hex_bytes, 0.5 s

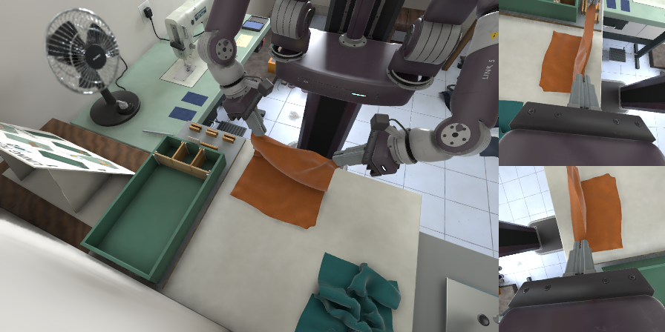R 7 487 426, 37 91 -19, -44 -1 -90, 2. L 197 487 331, -63 71 31, 45 1 89, 2. Base. Camera 657, -3 84 54, 100 4 0

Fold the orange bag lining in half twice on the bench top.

81F7297717ED80A824F428748B77B77E8801819F09800800800
